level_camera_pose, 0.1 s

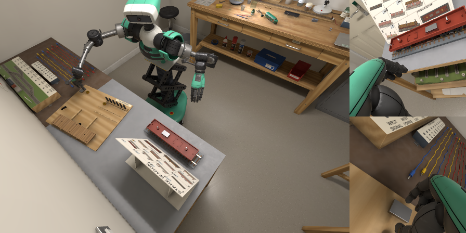R -808 934 914, 0 100 -1, -88 1 47, 25, tips 15 19 124, 15 74 125, 7 44 74, -10 40 66, -21 39 59. L 82 795 693, 0 100 0, 24 0 97, 96, tips 15 12 123, 21 -106 124, 4 -106 125, -13 -107 122, -28 -104 102. Base. Camera 1826, -5 84 55, 100 5 0
R298733478500600499412501547025t500500500i500500500m500500500r500500500l500500500 L521699423500600500524500597096t500500500i500500500m500500500r500500500l500500500 B500500500

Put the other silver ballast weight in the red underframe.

R298733478500600499412500547025i500500499m500500499l501499499 L521699423500600501524499597096 B496489494
